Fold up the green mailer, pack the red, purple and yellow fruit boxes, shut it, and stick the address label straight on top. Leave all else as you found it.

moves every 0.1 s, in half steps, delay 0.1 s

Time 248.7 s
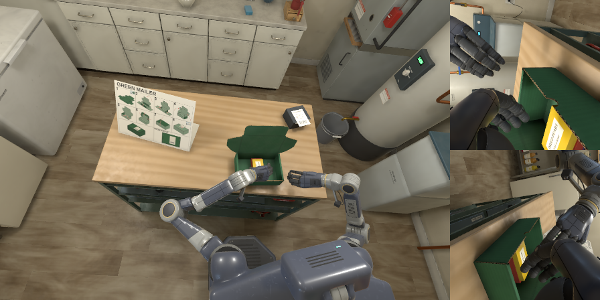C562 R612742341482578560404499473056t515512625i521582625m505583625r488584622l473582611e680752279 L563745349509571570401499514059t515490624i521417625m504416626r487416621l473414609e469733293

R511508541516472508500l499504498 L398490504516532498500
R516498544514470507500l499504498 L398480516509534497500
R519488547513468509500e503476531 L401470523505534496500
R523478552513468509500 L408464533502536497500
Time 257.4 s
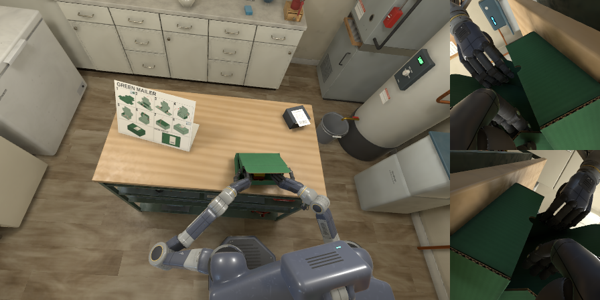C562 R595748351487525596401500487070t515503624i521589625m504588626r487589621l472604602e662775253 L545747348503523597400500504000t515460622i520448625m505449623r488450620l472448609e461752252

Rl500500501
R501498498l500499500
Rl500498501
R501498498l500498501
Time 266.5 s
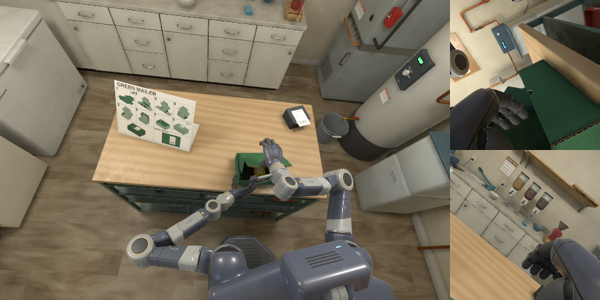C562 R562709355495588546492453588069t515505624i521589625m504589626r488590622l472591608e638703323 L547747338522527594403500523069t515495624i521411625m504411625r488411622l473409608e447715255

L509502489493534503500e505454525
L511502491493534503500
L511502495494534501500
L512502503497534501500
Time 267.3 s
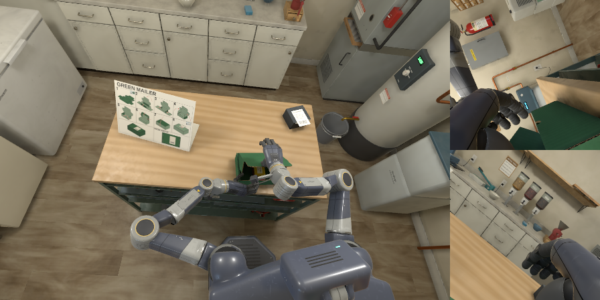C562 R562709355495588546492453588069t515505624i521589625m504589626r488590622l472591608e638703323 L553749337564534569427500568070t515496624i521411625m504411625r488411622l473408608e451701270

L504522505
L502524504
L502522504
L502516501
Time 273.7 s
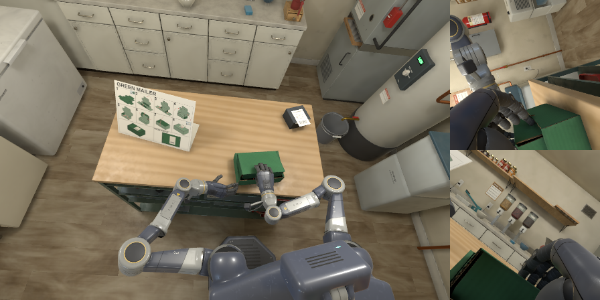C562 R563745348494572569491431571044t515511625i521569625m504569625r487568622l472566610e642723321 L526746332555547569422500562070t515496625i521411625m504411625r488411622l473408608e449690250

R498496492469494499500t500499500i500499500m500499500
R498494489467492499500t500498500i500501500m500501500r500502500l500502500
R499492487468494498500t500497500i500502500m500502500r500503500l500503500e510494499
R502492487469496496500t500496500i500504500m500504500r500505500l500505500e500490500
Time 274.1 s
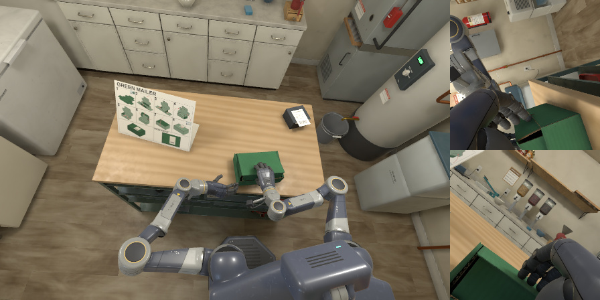C562 R562744346492585552487447584047t515509625i521571626m503572625r487569622l472567610e644723321 L526746332555547569422500562070t515496625i521411625m504411625r488411622l473408608e449690250

R500492486472498496500t500494500i500512500m500511500r500512500l500512500e496494502
R503496485478500497500t500492500i500519499m501518499r500517500l499520500
R504498486484500499500t500496500i500517499r500514500l500517499
R504500486489500498500t500501500i500506500m500507500r500509500l501509499
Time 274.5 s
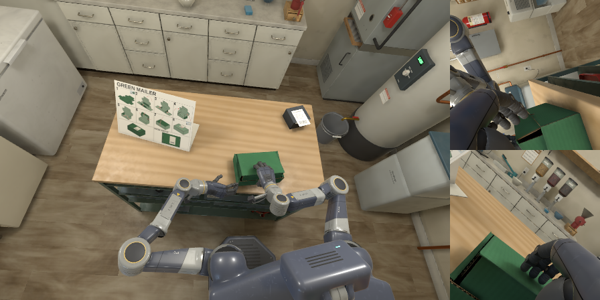C562 R562744342494593535484465592071t515502625i521588625m504587625r487584622l471585610e644721321 L526746332555547569422500562070t515496625i521411625m504411625r488411622l473408608e449690250

R503502488i500499500m500500501l501504499
R503506488497500501500m500498500
R503512488497500501500
R503524488i500498500
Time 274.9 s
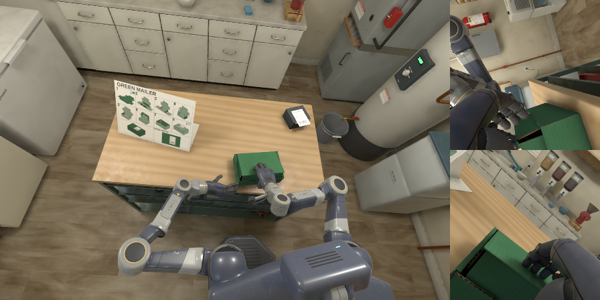C562 R563745340494595531484468594073t515504625i521591625m504592625r487590622l473590609e643722321 L526746332555547569422500562070t515496625i521411625m504411625r488411622l473408608e449690250

R503536488m500497500
R503538488m500496500e508516496
R502534489i500498501e505512496
R503526492
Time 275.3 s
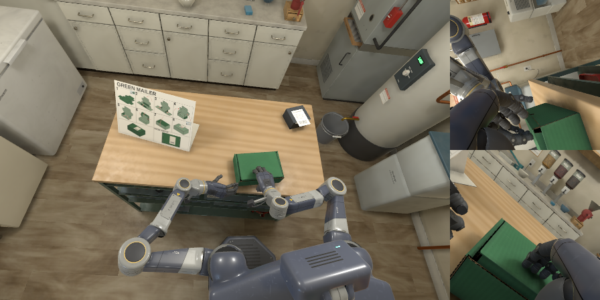C562 R563752338495595531484469594072t515504625i521590625m504592625r487590622l473590609e644725320 L526746332555547569422500562070t515496625i521411625m504411625r488411622l473408608e449690250

R502514497i500499500m500495500
R501506498
hold
Ri500501500
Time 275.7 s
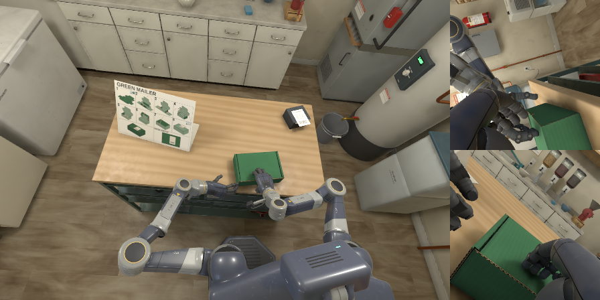C562 R563754337495595531484468594071t515504625i521589625m504590625r487590622l472590609e644727320 L526746332555547569422500562070t515496625i521411625m504411625r488411622l473408608e449690250

Rm501496501
R504500498m501495501
R504492498
R501484498m500495500
R501472496m500499500
R503464492m500503500
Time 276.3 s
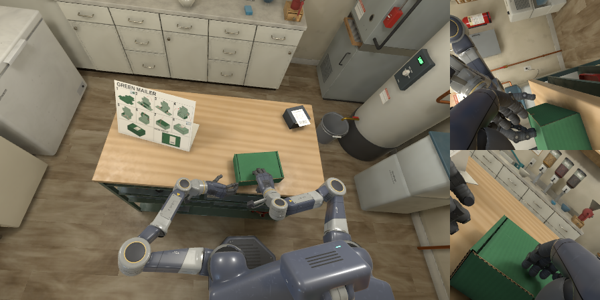C562 R563752337495595531484469594069t515504625i521589625m504586626r487590622l472590609e644727320 L526746332555547569422500562070t515496625i521411625m504411625r488411622l473408608e449690250

R504456491e493476507
R503454488e490472508
R501470491
R501490496
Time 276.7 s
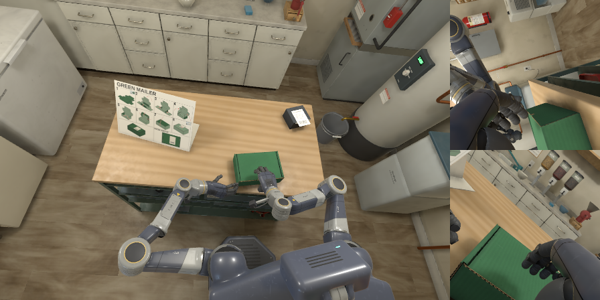C562 R563743335495595531484469594070t515504625i521589625m504589626r487590622l472590609e642722322 L526746332555547569422500562070t515496625i521411625m504411625r488411622l473408608e449690250

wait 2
Ri500501500m500500499
Rt500496500i498505500m500488496r500493499l500499500
Rt500491500i496511500m500468482r501471490l502482502
Rt500487499i495513499m501461464r502453467l506457489
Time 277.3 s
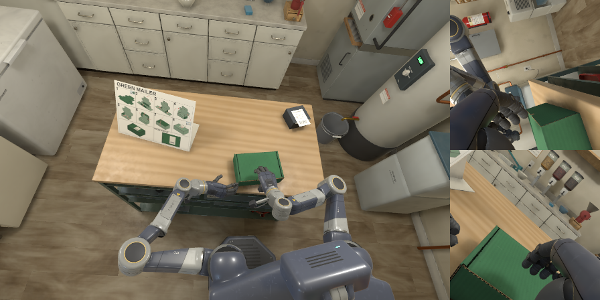C562 R563743335495595531484469594070t515503625i521591626m504585624r487588622l473590609e641721322 L526746332555547569422500562070t515496625i521411625m504411625r488411622l473408608e449690250

Rt500488498i496510498m502470460r502461452l507451463
Rm501487472r501483460l503472452
Rr501497480l500495467
Rm500499494r501500495l500502487
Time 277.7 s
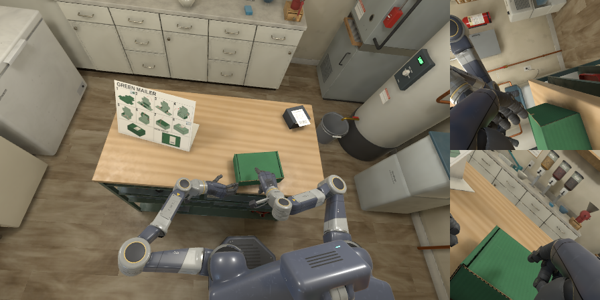C562 R563743335495595531484469594071t515489623i515605624m506544582r489540575l479536575e641721322 L526746332555547569422500562070t515496625i521411625m504411625r488411622l473408608e449690250

Rm500500496r500500498l501499497
Rr500500496l501500496
Rr500500498l500501497
Rr500500498l500500499
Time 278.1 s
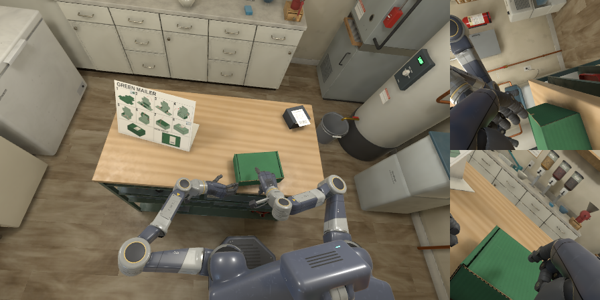C562 R563743335495595531484469594072t515488623i515606624m506543575r490540568l479538561e641721322 L526746332555547569422500562070t515496625i521411625m504411625r488411622l473408608e449690250

Rl500500499
Rl500500499
Rl500501500
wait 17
R533488529504498501500t500514502i500492502
R565480561509496501500t500518502i500489502
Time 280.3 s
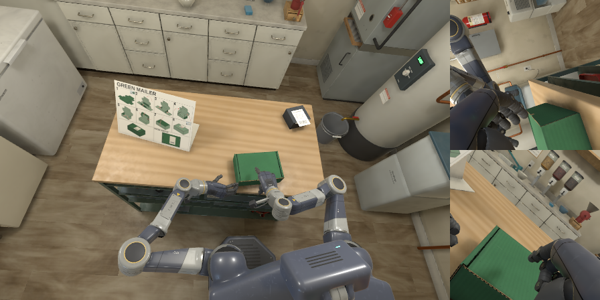C562 R564743336495595531484469594071t515488623i515605624m506544575r490540566l479540560e641721322 L526746332555547569422500562070t515496625i521411625m504411625r488411622l473408608e449690250

R579480572511494502500i500488501
R579484569512494503500t500511500i500489500e608510447
R578486567516496506500t500511500i500490500e599512439
R578490567518496505500t500513500i500489500e589518432
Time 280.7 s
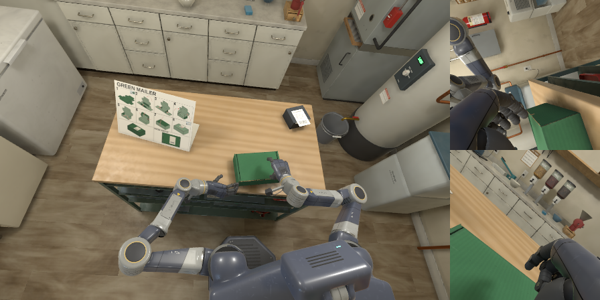C562 R580739352492592538481461590044t515508625i515589626m506544575r490540566l479540560e663723313 L526746332555547569422500562070t515496625i521411625m504411625r488411622l473408608e449690250

R581496566518496505500t500511500i500489500e579526425
R582498564518496505500t500509500i500489500e564528425
R582500564518496505500t500498500i500499500e553530427
R582502564521498504500t501508498i501489498m500500498r500500499l500500499e541532431
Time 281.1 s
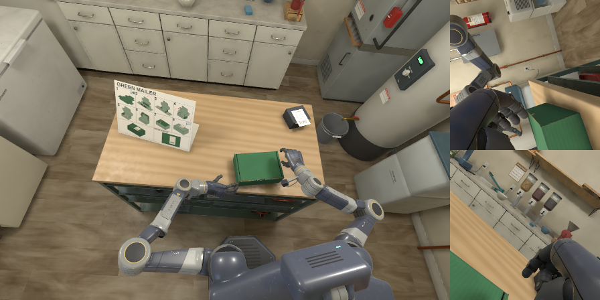C562 R597738368487586550480449583024t515521625i515576626m506543575r490540566l479540560e681727298 L526746332555547569422500562070t515496625i521411625m504411625r488411622l473408608e449690250

R580506563523498506500t500502500i499495500m501500500r501500500l500499500e531532436
R580508563523496506500t500508498i500491498m500500499r500500499l500500499
R580510563522496507500t501520495i502481495m500500497r500500497l501500498
R580510563522496507500t500503499i500496499m500501500r499500500l501500500
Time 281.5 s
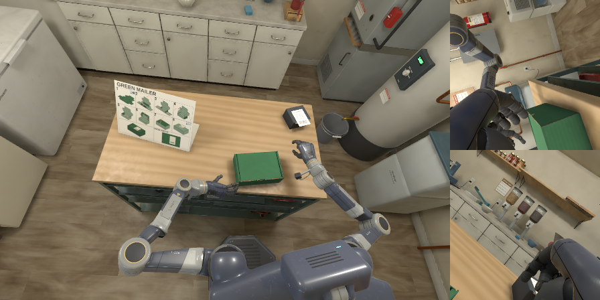C562 R615739383483576562480435574014t515526623i515567624m506543574r490540565l478539559e688734284 L526746332555547569422500562070t515496625i521411625m504411625r488411622l473408608e449690250

R579514565523496506500t500493502i499507502m500500502
R579514565524496507500m500500502r500500502
R578516564523494508500m500500501
R576516566523494508500
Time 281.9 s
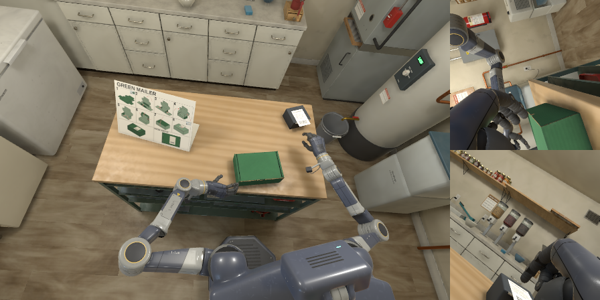C562 R633742398477564573481423561017t515524624i515570625m506544574r490540566l479539559e689739278 L526746332555547569422500562070t515496625i521411625m504411625r488411622l473408608e449690250

R575518567522494507500
R570518564520494506500
R542510538514496504500
R514502512
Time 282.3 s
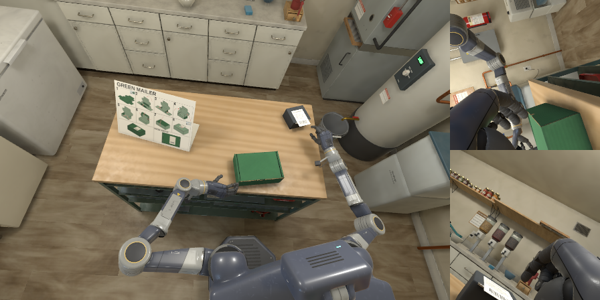C562 R648746413471552581483414549019t515523625i515570625m506544574r490540566l479539559e686738284 L526746332555547569422500562070t515496625i521411625m504411625r488411622l473408608e449690250

R501496498
hold
hold
hold
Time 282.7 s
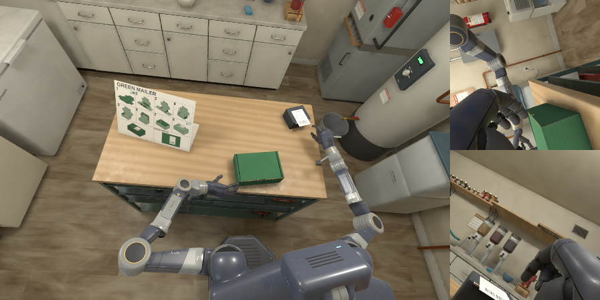C562 R648746414470550581483414547019t515523625i515570625m506544574r490540566l479539559e685739285 L526746332555547569422500562070t515496625i521411625m504411625r488411622l473408608e449690250

R493516514
R484532530501502498500
R482536538
R484532538500502500500
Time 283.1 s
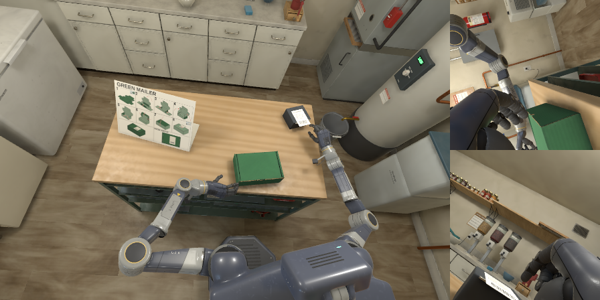C562 R646750418471550582483414547019t515523625i515570625m506544574r490540566l479539559e682741289 L526746332555547569422500562070t515496625i521411625m504411625r488411622l473408608e449690250

R486520532
R488506528502502501500
R491498528
R491498525
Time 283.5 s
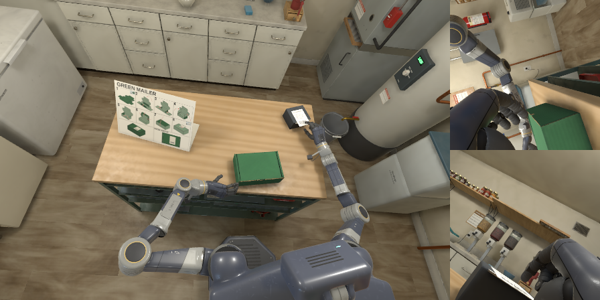C562 R643754426472550582484413547019t515523625i515570625m506544574r490540566l479539559e675742296 L526746332555547569422500562070t515496625i521411625m504411625r488411622l473408608e449690250

R494498516
hold
hold
hold
hold
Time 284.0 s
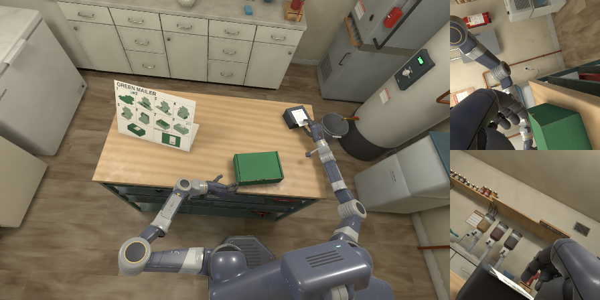C562 R642754429472550582484413547019t515523625i515570625m506544574r490540566l479539559e672741300 L526746332555547569422500562070t515496625i521411625m504411625r488411622l473408608e449690250

hold
Rt500506500i500495500
hold
Rt500506500i500495500
Rt500505500i500495500
Rt500504500i500495500
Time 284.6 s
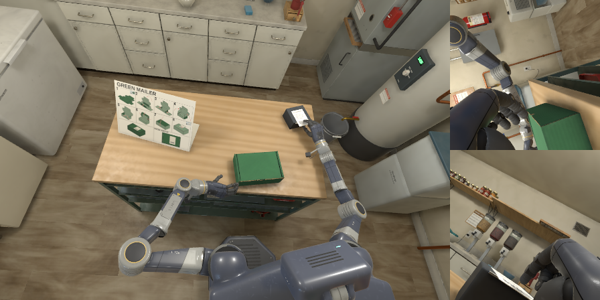C562 R642754429472550582484413547011t515529625i515566625m506544574r490540566l479539559e672741300 L526746332555547569422500562070t515496625i521411625m504411625r488411622l473408608e449690250

Rt500505500i501495500
Rt500505500i501494500
Rt500505500i501495500
Rt499505500i500495500
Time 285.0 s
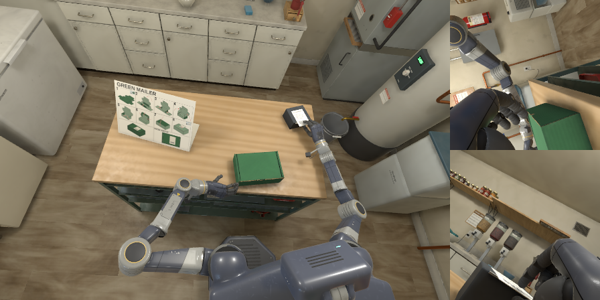C562 R642754429472550582484413547002t515534625i516560626m506544574r490540566l479539559e672741300 L526746332555547569422500562070t515496625i521411625m504411625r488411622l473408608e449690250

Rt499505500i500495500
Rt500505500i500495500
Rt501503499i501496499
Rt501509496i502491496m500500498r500500498l500500499
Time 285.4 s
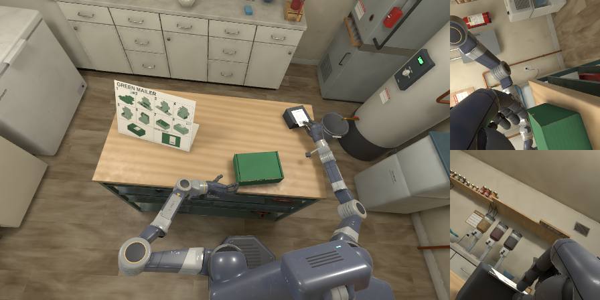C562 R642754429472550582484413547000t515539625i516555626m506544574r490540566l479539559e672741300 L526746332555547569422500562070t515496625i521411625m504411625r488411622l473408608e449690250

Rt502514494i503485493m500500497r500500497l500500497
Rt501515494i502484493m500500497r500500497l501500497
Rt501512495i502484493m500500497r500500497
Rm500500497r500500497l501501498
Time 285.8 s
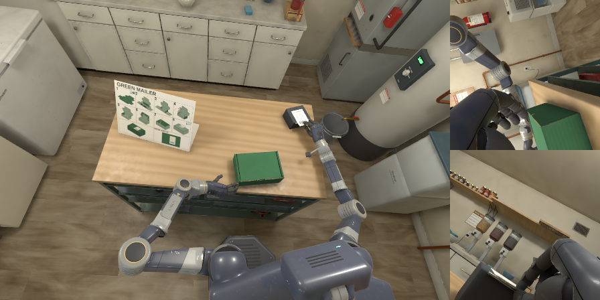C562 R642754429472549582484413547000t515542623i516554625m506544572r490540563l479539557e672741300 L526746332555547569422500562070t515496625i521411625m504411625r488411622l473408608e449690250

Rm500500497r500500497l500500498
Ri503485494m500500497r500500497l500500498
R499494497m500500497r500501497l500500498
R500478500
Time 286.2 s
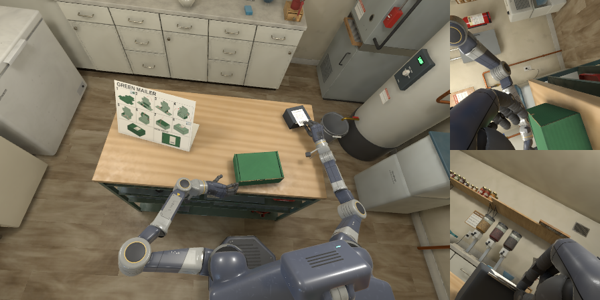C562 R642754429472549582484413547000t515542623i516554625m506544568r490540560l479539554e672741300 L526746332555547569422500562070t515496625i521411625m504411625r488411622l473408608e449690250

R498464503i502484494m500500497r500501498l500501498
R496460507
R496460509
R494462513m500501498r499501499l500501499
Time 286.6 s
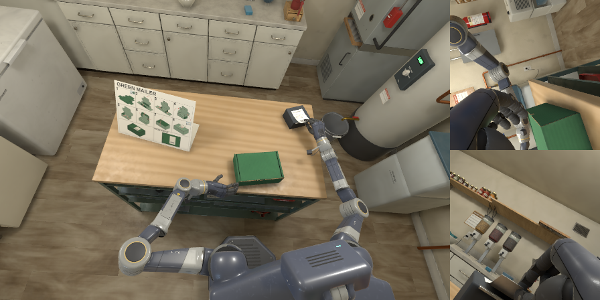C562 R642748431472550582484413547000t515542623i516552625m506544564r490541557l479540552e673738301 L526746332555547569422500562070t515496625i521411625m504411625r488411622l473408608e449690250

R494464516
R495466518
R492466519r500502499
R493466517
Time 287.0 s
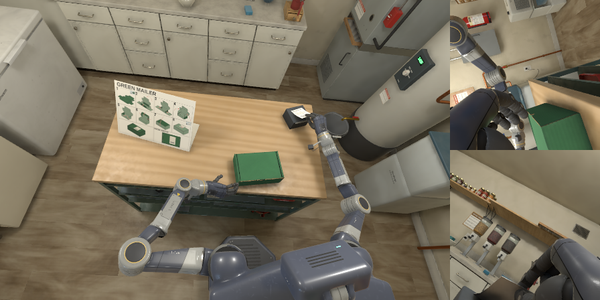C562 R641740434472550582484413547000t515542623i517552625m506545563r490542556l478541551e671732305 L526746332555547569422500562070t515496625i521411625m504411625r488411622l473408608e449690250

R493464517
R494464516
R494464513
R496462509
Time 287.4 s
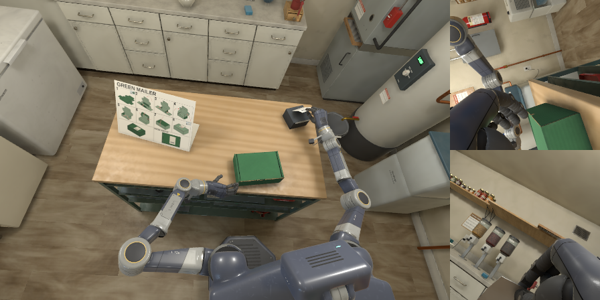C562 R639733439472550582484413547000t515542623i517552625m506545563r490543556l478541551e669726309 L526746332555547569422500562070t515496625i521411625m504411625r488411622l473408608e449690250

R498462506
R499462502
R500468500
hold
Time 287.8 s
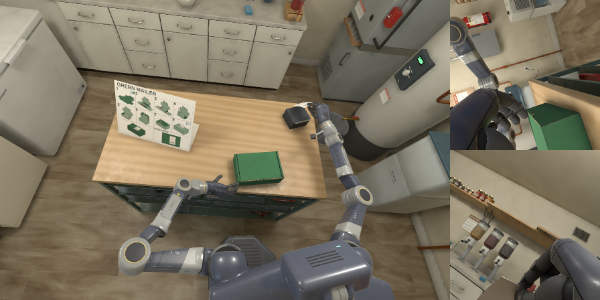C562 R638725441472550582484413547000t515542623i517552625m506545563r490543556l478541551e668720311 L526746332555547569422500562070t515496625i521411625m504411625r488411622l473408608e449690250

hold
hold
R499498497
hold
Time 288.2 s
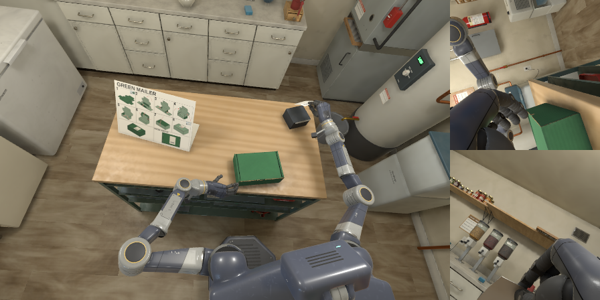C562 R638723441472550582484413547000t515542623i517552625m506545563r490543556l478541551e668719311 L526746332555547569422500562070t515496625i521411625m504411625r488411622l473408608e449690250

R499496494
hold
hold
hold
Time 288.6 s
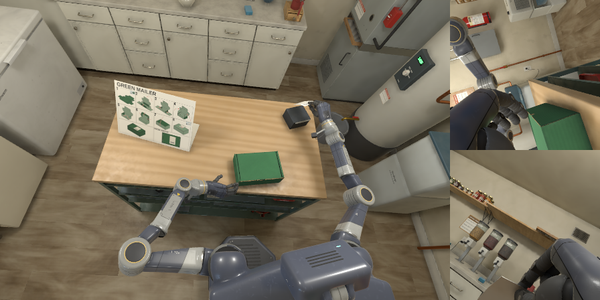C562 R638723441472550582484413547000t515542623i517552625m506545563r490543556l478541551e668719311 L526746332555547569422500562070t515496625i521411625m504411625r488411622l473408608e449690250

L530494506497490491500t500493500i500506500m500505500r500508500l500505501
L562490512493478478500t500490500r500510500
Rt503511496i503486493 L570490513491474474500i500506500m500505500r500504500l500505500
R499498497 L566488513490474476500t500497500i500505500m500505500r500503500l500504500
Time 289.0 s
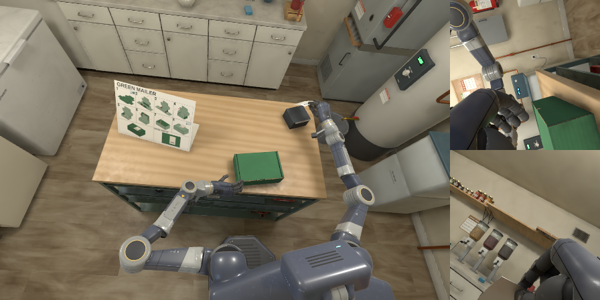C562 R638723441472550582484413547000t515542623i517552625m506545563r490543556l478541551e668719311 L534744334552544573416510553058t515488625i521416625m504415626r488418622l473413609e448694252

L562488512488474478500t500502500i500501500m500501500l500504500
R496498492 L558488510488474478500t500494499i500504500m500502499
R477494466498500499500 L554488510488474478500t500499500i500502500m500503500
R459488439494500498500 L548488511487476479500t500493500i500504500m500503500
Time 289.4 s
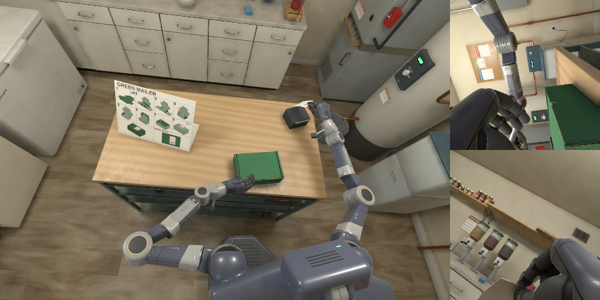C562 R637723440472550582484413547000t516542623i519552625m506545563r490543556l478541551e669720310 L547742338544543579411529535050t515485624i521420625m504418625r488420622l473418609e448704256

R447484421494502498500 L545486508486476478500t500502500i500500501
R440486417496502499500 L542486506485474480500i500499500
R436486419497502498500 L539488507483474482500i500499500
R435488421497504498500 L535490509483474482500
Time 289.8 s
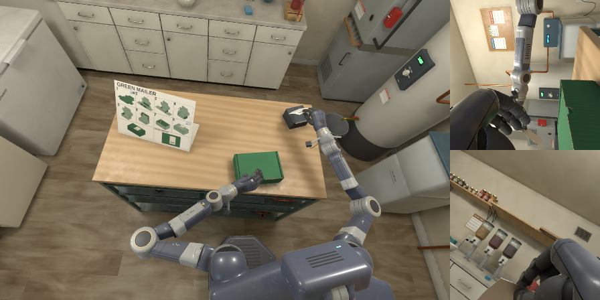C562 R625720423474553580484415551000t516542623i519552625m506545563r490543556l478541551e678726301 L557740340535546582412545513049t515485624i521421626m504421625r488420622l473418609e449717262

R435490421497504498500 L530490508482474483500
R435492421497504498500e492540487 L526488508480474484500
R432492421498504499500e486536493 L522488507478474486500
R432494421501504498500 L517488507478474486500
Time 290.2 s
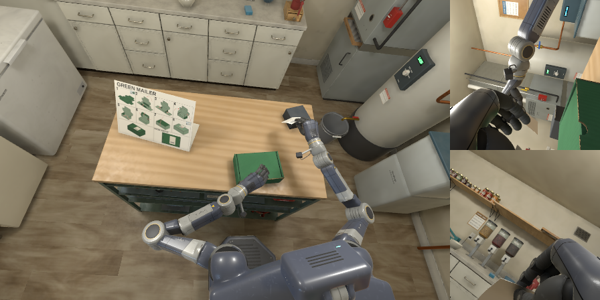C562 R611718406478556580484417553000t516542623i519552625m506545563r490543556l478541551e678737296 L563738343526554580418556488050t515486624i521421626m504421625r488420622l473418609e455733269

R434496422499504497500 L512488508477476487500
R434498422498506499500 L504488512476476489500
R432500421500506500500e463532512 L494488516475478488500
R431502423501506498500e458528515 L486488517472480488500
